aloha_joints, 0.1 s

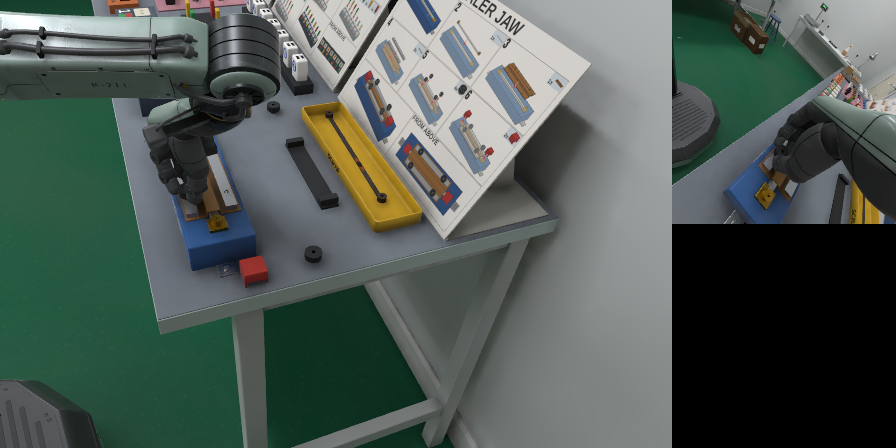R joints 25 24 66 32 -110 -118, 529 -106 878, 0 0 -100, -16 99 0, 13, tips 20 41 147, 31 73 150, 7 72 149, -13 52 68. Torso joints 789. Base. Camera 375 -690 1361, 42 61 -68, 86 -51 7
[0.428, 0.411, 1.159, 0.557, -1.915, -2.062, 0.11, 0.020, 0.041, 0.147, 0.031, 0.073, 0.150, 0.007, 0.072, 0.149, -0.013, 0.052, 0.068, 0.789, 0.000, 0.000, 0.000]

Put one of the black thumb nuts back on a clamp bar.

[0.462, 0.337, 1.271, 0.611, -1.829, -1.859, 0.00, 0.022, 0.064, 0.139, 0.029, 0.060, 0.145, 0.007, 0.061, 0.143, -0.013, 0.051, 0.068, 0.789, 0.000, 0.000, 0.000]
